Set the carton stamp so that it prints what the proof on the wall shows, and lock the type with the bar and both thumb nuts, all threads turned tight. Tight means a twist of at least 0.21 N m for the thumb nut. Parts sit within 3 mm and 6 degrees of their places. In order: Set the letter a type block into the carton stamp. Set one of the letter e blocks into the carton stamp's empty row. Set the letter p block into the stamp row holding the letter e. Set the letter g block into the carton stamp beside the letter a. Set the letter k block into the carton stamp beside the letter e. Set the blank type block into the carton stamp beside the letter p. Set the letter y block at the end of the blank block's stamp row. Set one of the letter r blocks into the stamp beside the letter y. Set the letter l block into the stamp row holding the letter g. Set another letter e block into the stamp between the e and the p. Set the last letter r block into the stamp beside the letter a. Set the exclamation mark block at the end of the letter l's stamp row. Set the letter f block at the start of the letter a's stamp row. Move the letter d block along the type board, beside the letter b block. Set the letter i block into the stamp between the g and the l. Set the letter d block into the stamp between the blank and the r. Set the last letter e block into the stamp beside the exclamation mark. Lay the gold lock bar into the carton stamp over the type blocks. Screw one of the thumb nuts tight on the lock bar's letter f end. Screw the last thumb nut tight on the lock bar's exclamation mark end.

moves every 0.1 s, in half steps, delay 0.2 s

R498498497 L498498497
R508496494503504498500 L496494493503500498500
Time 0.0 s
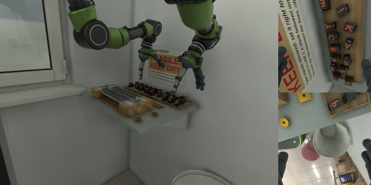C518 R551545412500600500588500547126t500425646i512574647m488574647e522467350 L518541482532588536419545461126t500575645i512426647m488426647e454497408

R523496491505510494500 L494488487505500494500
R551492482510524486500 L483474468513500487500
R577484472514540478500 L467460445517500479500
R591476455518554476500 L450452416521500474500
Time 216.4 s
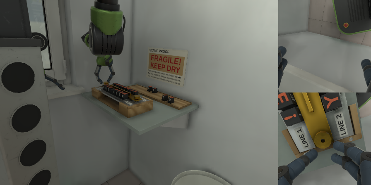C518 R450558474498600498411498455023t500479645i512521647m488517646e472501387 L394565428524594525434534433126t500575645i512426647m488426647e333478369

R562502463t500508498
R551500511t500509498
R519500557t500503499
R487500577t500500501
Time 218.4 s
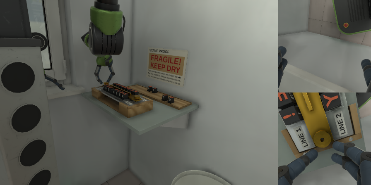C518 R450558474498600498411498455023t500479645i512520647m488518646e472501387 L394565428524594525434534433126t500575645i512426647m488426647e333478369

R562504463t500508499i500501500
R552500513t500510498
R519500557t500503499
R487500577
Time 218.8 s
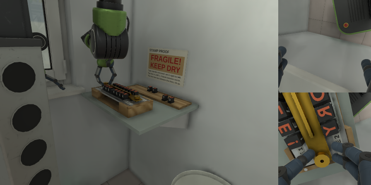C518 R457557465498600499411498455025t500478646i512520647m488520646e476503379 L394564427524594525434534433126t500575645i512426647m488426647e333478369

R456500564t500499500m500489498
R441500535i500496499m500488498
R454500485i500489498m500495499
R478500442i500495499m500499500
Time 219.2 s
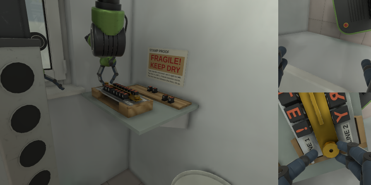C518 R454557475498600498411498455027t500480645i512527648m488521647e472501389 L393565427524594525434534433126t500575645i512426647m488426647e333478369

R519498424i500498500m500501501
R549498433
R562502463i500501500m500501500
R552500513t500509499
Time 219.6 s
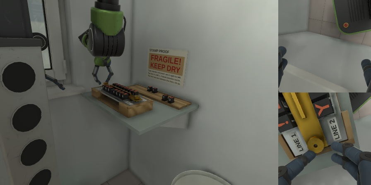C518 R452557469498600500411498454032t500470647i512519646m488519647e475502381 L394565428524594525434534433126t500575645i512426647m488426647e333478369

R521500556t500506499
R487500577t500501500
R456500564m500489498
R441500535m500488497
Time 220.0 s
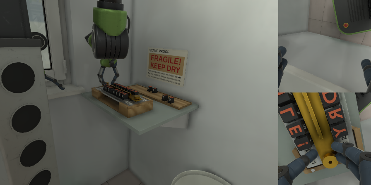C518 R458557470498600499411497454028t500480645i512520646m488530648e474502385 L394564427524594525434535433126t500575645i512426647m488426647e333478369

R455502484i500490498m500495499
R481500443m500499500
R519498424i500498500m500502501
R550500432
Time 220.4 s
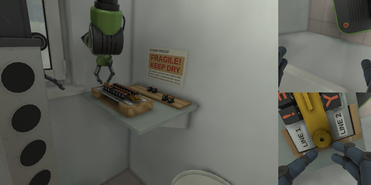C518 R450558474498600499411498455023t500479645i512520646m488518646e472501387 L394565428524594525434534433126t500575645i512426647m488426647e333478369

R562502463i500501500
R551500511t500509498
R518498555
R487500577t500501500m500496499
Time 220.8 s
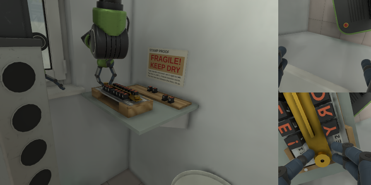C518 R457558466498600499411498455026t500477646i512520646m488521647e476503380 L394564427524594525434534433126t500575645i512426647m488426647e333478369

R457500565m500489498
R444500535m500488497
R462502487t500499500i500489498m500496499
R491500451i500495499m500500501
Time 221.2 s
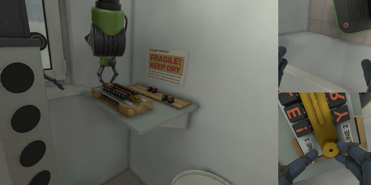C518 R454557475498600498411498455027t500480645i512527647m488521647e472500389 L393565427524594525434534433126t500575645i512426647m488426647e333478369

R519496453499500503500i500498500m500502501
R530494477497500507500
R524496493
R513498501t500504499i500501500
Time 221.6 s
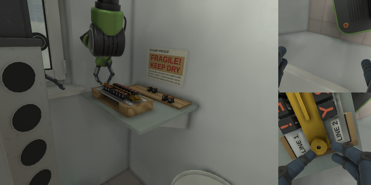C518 R452557471497600499411497455026t500476646i512519646m488520647e474502384 L394565428524594525434534433126t500575645i512426647m488426647e333478369

Rt500502500
hold
R502500499
hold
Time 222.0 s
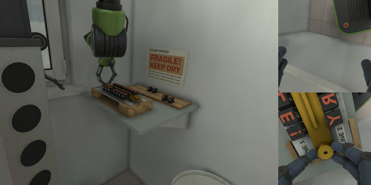C518 R455557470495600497411495455024t500479645i512520646m488520647e474502384 L394565427524594525434534433126t500575645i512426647m488426647e333478369

Ri500499500
R502498496
R502498496
R502500496
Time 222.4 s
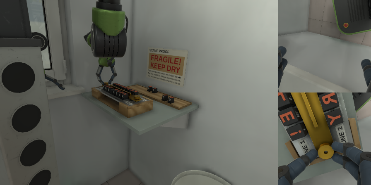C518 R455557470495600497411495455024t500479646i512520646m488520647e474502384 L394565427524594525434534433126t500575645i512426647m488426647e333478369

hold
hold
hold
R487500492502500496500
R477502484504500495500
